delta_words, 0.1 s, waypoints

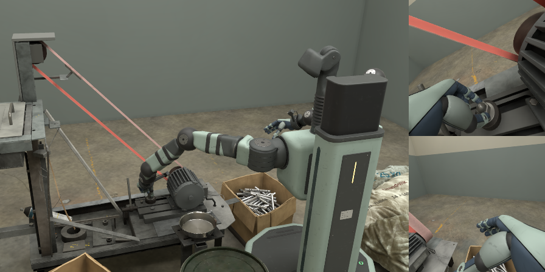R 319 786 1843, -74 65 -18, -22 1 98, 81, tips 13 -10 103, 18 89 104, 3 90 105, -11 90 102. L -217 1063 1750, 25 95 21, 62 1 -78, 9, tips 12 -24 104, 13 -55 106, 5 -36 55, -9 -35 49. Camera 1130, 1 40 92, 100 -3 0

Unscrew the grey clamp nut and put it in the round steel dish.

R right 0 tipaway 0 L right 2 up 1 near 3 ccw 36 close 9t503483495i502519493m500500499r500499498
